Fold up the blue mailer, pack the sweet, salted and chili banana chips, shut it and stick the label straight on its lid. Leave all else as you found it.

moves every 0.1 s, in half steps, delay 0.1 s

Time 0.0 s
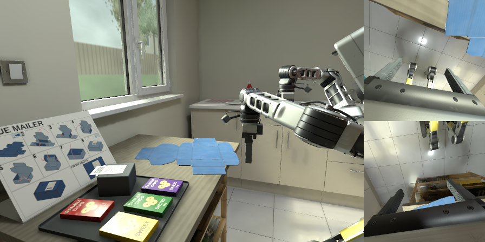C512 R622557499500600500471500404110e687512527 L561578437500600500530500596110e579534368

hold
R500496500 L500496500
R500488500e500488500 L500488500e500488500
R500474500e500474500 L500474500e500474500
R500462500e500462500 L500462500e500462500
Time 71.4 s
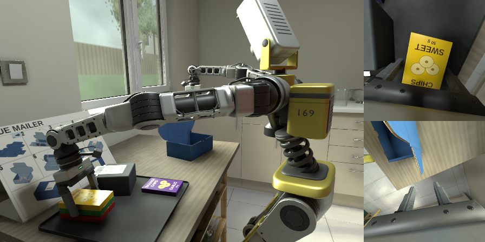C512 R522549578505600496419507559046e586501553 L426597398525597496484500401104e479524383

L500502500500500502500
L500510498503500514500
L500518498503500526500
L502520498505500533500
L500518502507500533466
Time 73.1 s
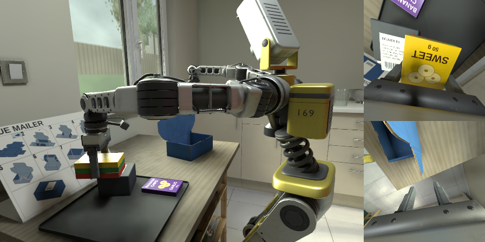C512 R522549578505600496419507559046e586501553 L438572415500600500507500400084e488513364

L570486603500476498500
L572494604500476498500
L572498606500476500500
L572498606500478500500e477476566
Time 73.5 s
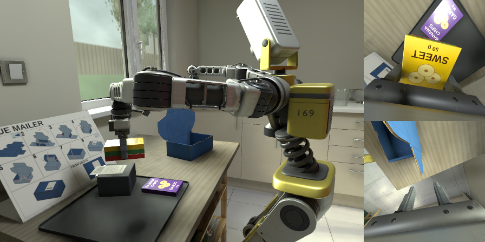C512 R522549578506600496419507559046e586501553 L453569437500600500525500403084e483510374

L572500606500478498500
L570498603500476498500
L570500603502476500500
L570498605502476500500
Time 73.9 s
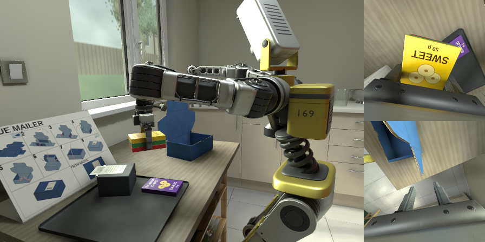C512 R522549578505600496419507559046e586501553 L468569460500600499541499409084e479506391

L572498604500476500500e498480602
L570498603500476500500
L570498603502478500500
L570502603502478500500
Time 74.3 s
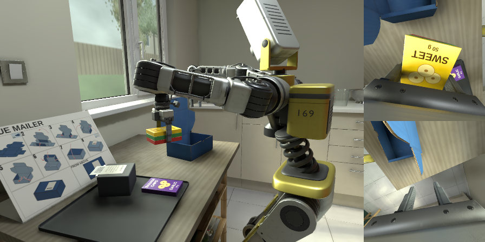C512 R522549578505600496419507559046e586501553 L484569482500600499556500417084e480503414

L570504605502476500500
L572510604500476500500
L570518603500478500500
L568524601502478500500
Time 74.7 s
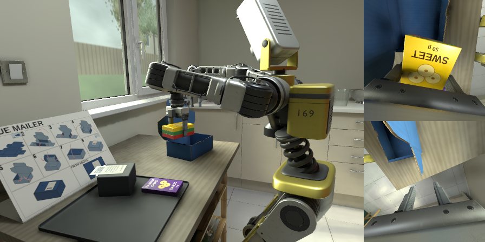C512 R522549578505600496419507559046e586501553 L497571502500600499568500427084e485503432

L567532599502476500500
L560536588502478500500
L537526556502488500500
L512510521502496500500
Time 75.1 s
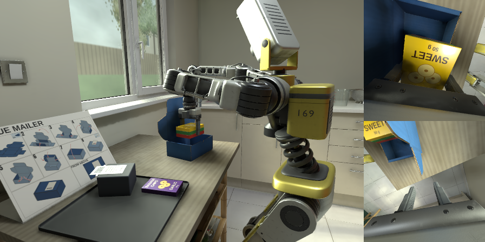C512 R522550578505600496419507559046e586501553 L513578524500600500580500440084e500510455

hold
L496498498500500500500
L498498500
hold
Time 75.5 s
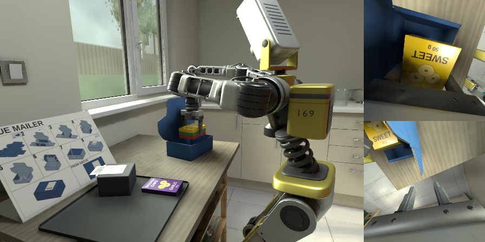C512 R522549578505600496419507559046e586501553 L514579525500600500581500441084e500511455

hold
R479500466503500506500 L489526507
R460500438507500511500 L483552512
R469498451 L487566509
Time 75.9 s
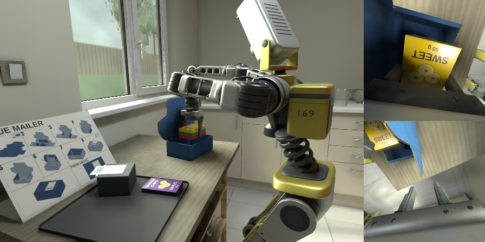C512 R519550573502600498419503559046e587500553 L512583526500600500581500441084e501514457

L496566504
R500500498 L500566502
L500562500
L500544500
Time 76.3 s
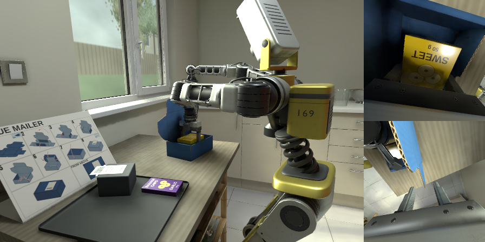C512 R517549569501600499419501559046e586500553 L511597527500600500581500441084e503523459

L500526500500500500511
hold
L500496498
L500456500
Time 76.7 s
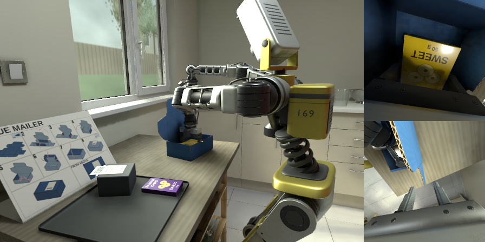C512 R517549569501600499419501559046e586500553 L511602527500600500581500441095e503524459

L500416500500502500500
L500400500502518504500
L500408500503540506500
L500428500507564509500
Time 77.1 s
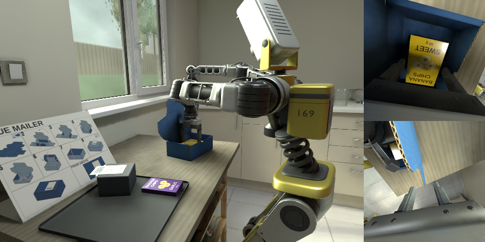C512 R517549569501600499419501559046e586500553 L511588527499600501578501437095e501516457

L500448500509580511500
L500456500509588511500
L500456500509588511497
L500454500509588513500
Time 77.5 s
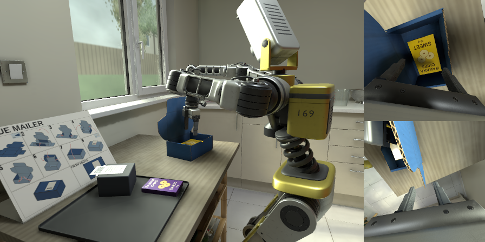C512 R517549569501600499419501559046e586500553 L511573527494599510525511404093e497507451

L500452500509588513496
L500448500509588513500e485476472
L498446500509590513493e483478468
L496444498509590513500
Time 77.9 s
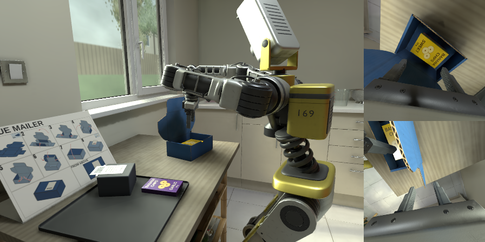C512 R517549569501600499419501559046e586500553 L511562527494598521460517410081e494502446

L495444493509588511492
L489446485509588511500
L480448476509590513489
L466456462509590513500
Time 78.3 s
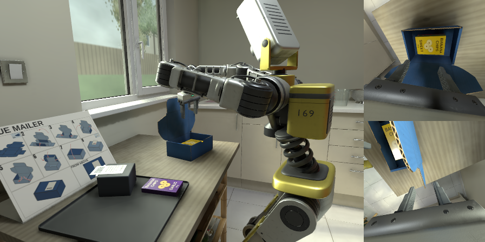C512 R517549569501600499419501559046e586500553 L509550525503596529412516456062e489501438

L453470449509588511488
L434484439509588511500
L418494436509586513495
L401498444507574511500
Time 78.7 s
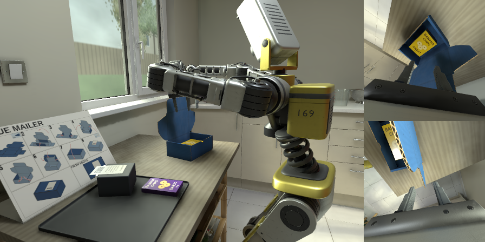C512 R517549569501600499419501559046e586500553 L500545515512594531401509512050e483504428

L390504457505560509500
L392526469504542504500
L405544481504526504500
L441534490502514504500
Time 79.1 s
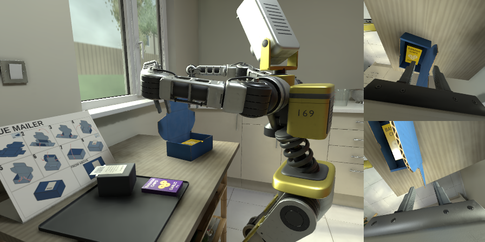C512 R517549569501600499419501559046e586500553 L475548505521594528417502555045e480512421

L478514498
hold
L500500500
L500500500500500500500
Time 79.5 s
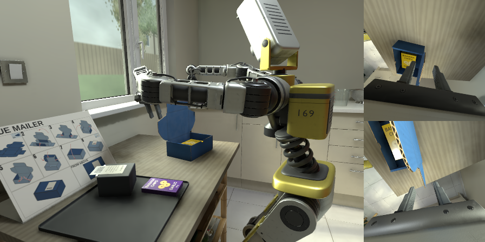C512 R517549569501600499419501559046e586500553 L470551504520594527419501559045e480512421

hold
R500504500500500500489 L502504502500500500490
R500530500 L505528509
R500554500500502500480 L511550515500500500485
R500552502 L511548515
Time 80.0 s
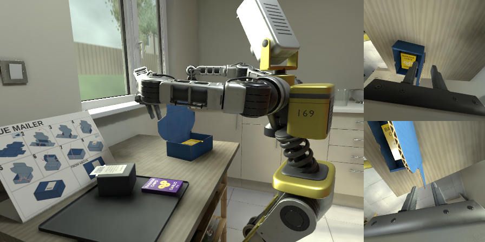C512 R517554569501600499419501559022e587503554 L471555505521594527419501559021e480515422

R500530500500500500480 L507528509500500500480
R500512500 L504512502
R502506498502504500500 L504506500500496500500
R509506491502528502500 L517506494502474502500
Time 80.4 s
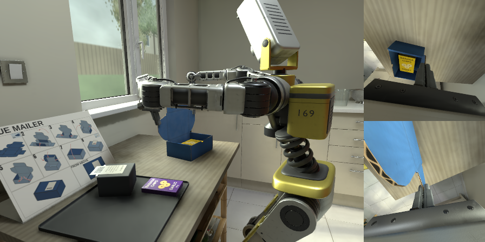C512 R517559569501600499420501559002e587504554 L472560507520594527419501559002e480517423

R520506480503552506500 L531506487506448505500e488486443
R525508470505570509500 L544508484507430507500e490480441
R524510464503578510500 L550510487508420505500e494484455
R520510462501582510500 L551512493510418503500e498484476
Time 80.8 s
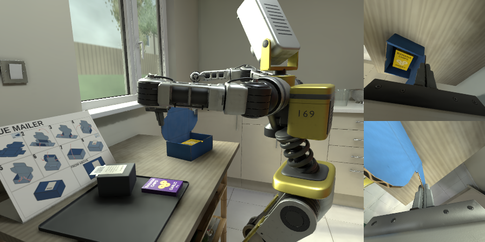C512 R522559564496600503449495586002e597502558 L478560504503593536403495522002e478513411

R514512459499582512500 L552514501512418503500e502484502
R510512457499582512500 L550514505512418503500e505494531
R504512456497584514500e514484499 L549514513514416501500e509500555
R500514456494586516500e506484497 L546514519514414499500
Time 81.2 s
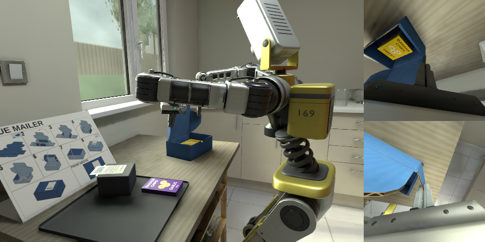C512 R525560557490599508500492600002e602500558 L488561503480590540405492469002e478511412

R496512459492580515500e500488496 L542514524516418500500
R491512465493572513500e494492495 L534512525514428497500
R498516476498548518500 L527518515516452506500
R512526483512520523500 L520528498518480518500
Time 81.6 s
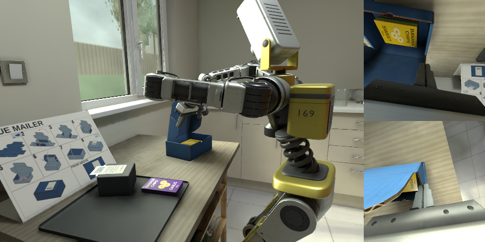C512 R524562548483598513560500580002e603496558 L497563508456584531443500418002e483512431

R519534486518504526500 L519536488520498526500
R521536486520500526500 L517536486519500528500
R519536488520500526500 L515538487519500528500
R519536488518500526522 L515536489518500526500e517518534
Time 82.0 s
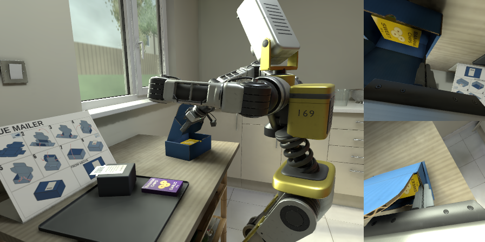C512 R527568545462588528562502578002e611499560 L501570506439567542445503416002e485516435

R515528491512500519500 L511526491512500517500e517506530
R510512499 L506514497505500507500
R517484496e516486498
R530452483
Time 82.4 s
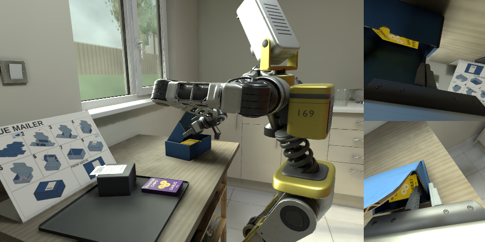C512 R530572544452581535562503579024e614501561 L503574505431555547445503417002e487517439

R545440494499486492500e565468492
R550450527498466482500e595482491
R544454545501452474500e591498493
R519432534515440469500e543488490
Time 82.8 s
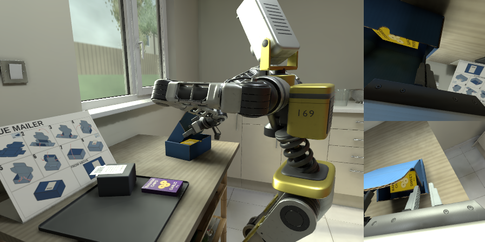C512 R538562544454584529553500585024e626497560 L503574505431555548445503417002e487517439

R494412518529430467504e495462487
R479410508537426468500e469452485 L500504498498500498500
R469420505537424469516e457452484
R456444498535420471500e445462485
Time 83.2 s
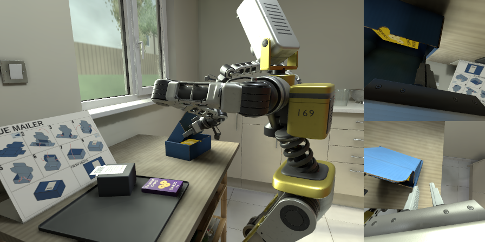C512 R539545549462589524505476597028e629491557 L503574505431555547445503417002e487517439

R443466488533416471518e435470488
R437480484533414473500e429478487
R432490471528422477500e425480483
R433504443517450486500
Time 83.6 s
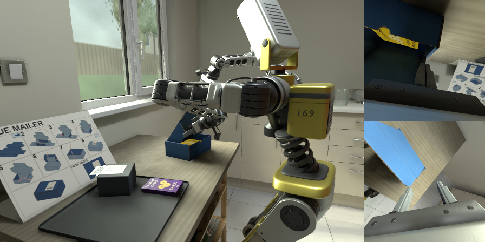C512 R528536547466591524444460572062e616484554 L503574505431555547445503416002e487517439

R441512430509478495500
R466510454
R489504485500498500503
hold
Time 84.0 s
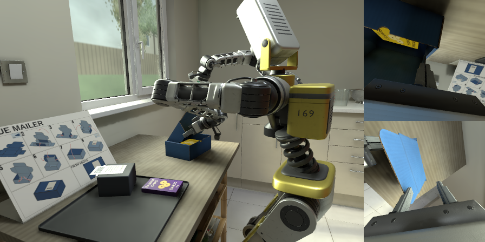C512 R516538536467591524426459553062e601481550 L503574504431555547445503417002e487517439

hold
hold
hold
R509512495502500504500
R519524490505500507500
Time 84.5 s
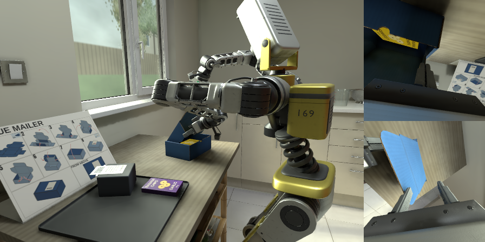C512 R516538536467591524426459553065e601481550 L503574504431555547445503417002e487517439

R526534484507500509500
R528544483507500511500
R521556486507500511500 L500502500
R513562493507500509500
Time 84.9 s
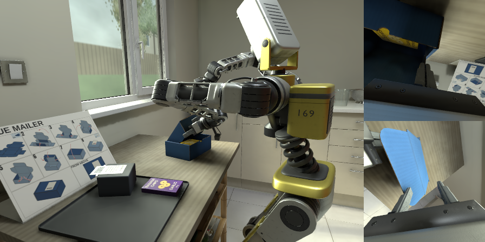C512 R522547532459586529430450550065e605483552 L503574504431555547445503417002e487517439

R502560502505500507500e485514505
R495548506504500504500
R495510506500500498500
R500472502497500494500 L498500500498500498522
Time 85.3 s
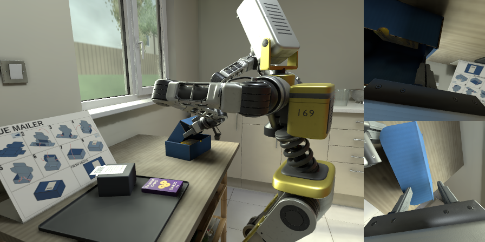C512 R522555532456584531432446549064e603485553 L503574504431555547445503417002e487517439

R494454503495500493500 L496502498
R487460509495500493500 L499498492498500496500
R489478507 L522482480495500489500
L537464468490502481500
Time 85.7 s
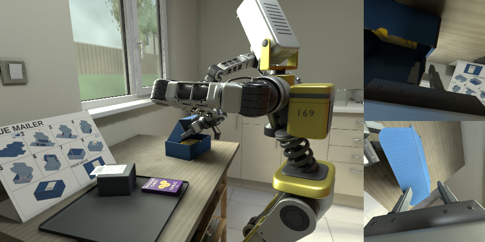C512 R520547533461588528429452551065e604483552 L505573502433559546445503416024e486516438

L512470459491516467500e466462416
L476484455498530456500e451468346
L454492459503534450500
L433504485497528449500
